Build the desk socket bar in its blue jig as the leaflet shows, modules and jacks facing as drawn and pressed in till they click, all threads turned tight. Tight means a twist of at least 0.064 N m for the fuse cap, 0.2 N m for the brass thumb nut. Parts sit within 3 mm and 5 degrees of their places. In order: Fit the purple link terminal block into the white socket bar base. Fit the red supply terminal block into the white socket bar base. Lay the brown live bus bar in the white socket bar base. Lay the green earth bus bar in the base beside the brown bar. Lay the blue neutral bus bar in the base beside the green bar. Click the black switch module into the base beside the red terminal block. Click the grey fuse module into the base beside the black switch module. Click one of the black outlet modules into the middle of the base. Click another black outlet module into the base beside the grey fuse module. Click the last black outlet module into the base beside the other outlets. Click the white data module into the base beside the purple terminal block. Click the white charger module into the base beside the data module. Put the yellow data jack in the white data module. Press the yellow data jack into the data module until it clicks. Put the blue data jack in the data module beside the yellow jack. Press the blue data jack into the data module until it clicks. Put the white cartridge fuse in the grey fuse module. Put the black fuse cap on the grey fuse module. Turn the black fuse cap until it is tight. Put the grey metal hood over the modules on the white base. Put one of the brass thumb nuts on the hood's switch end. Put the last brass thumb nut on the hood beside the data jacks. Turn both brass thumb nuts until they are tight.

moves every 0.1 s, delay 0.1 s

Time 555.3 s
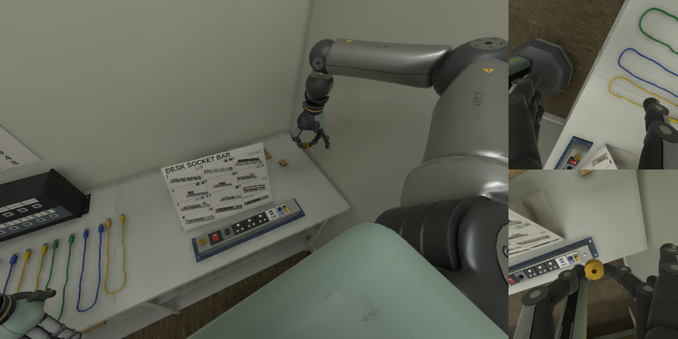C549 R546625389503600500599497513019t500482644i523586642m500518646r477579645e590536337 L369655260500600500429500571126t500576645i523426647m500426647r477426647e356548196 E470550

hold
hold
hold
hold
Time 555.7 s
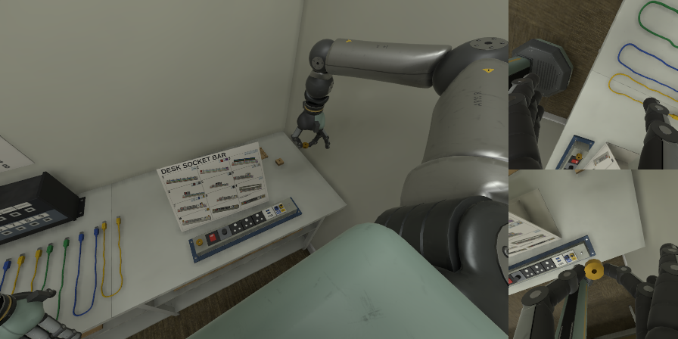C549 R546625389503600500599497513019t500482644i523586642m500518646r477579645e592536336 L369655259500600500429500571126t500576645i523426647m500426647r477426647e356548196 E470550

hold
hold
Li500495498r500495498
Li500485492r500485492
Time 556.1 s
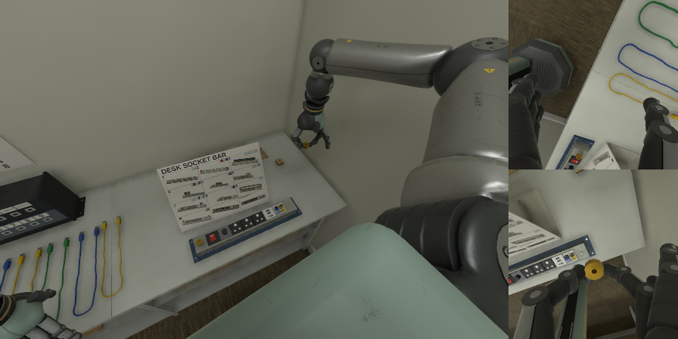C549 R546625389503600500599497513019t500482644i523586642m500518646r477579645e592536336 L369655259500600500429500571126t500576645i523424646m500426647r477424646e356548196 E470550

Li500483491r500483491
Li500477486r500477486
Li500483489r500483489
Li500489491r500489491
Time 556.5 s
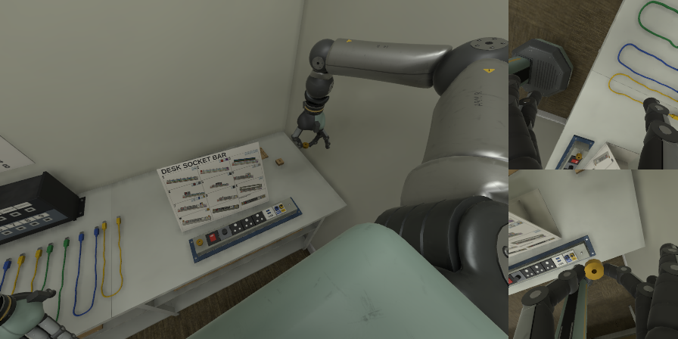C549 R546625389503600500599497513019t500482644i523586642m500518646r477579645e592536336 L369655259500600500429500571126t500576645i523402633m500426647r477402633e356548196 E470550

hold
hold
R499509494500497500500 L509502507500491500500t500498500m500502500
R497521489500494500500 L519506516500480500500t500494500i500499499m500506500r500499499
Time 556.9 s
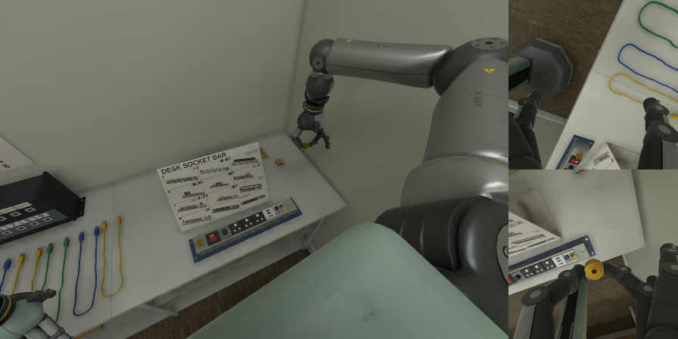C549 R546627388503600500599497514019t500482644i523586642m500518646r477579645e592536336 L371656261500600500426500567126t500575645i523398629m500426647r477398629e356548198 E470550

R496536483500491499500 L530509525499470500500t500491500m500509500
R494547479500488499500 L537511531499463499500t500489500m500510500
R493552476501486500500 L540512534499459499500t500490500m500510500
R492554473501485500500 L541513534500457499500t500491500m500511500e507510552
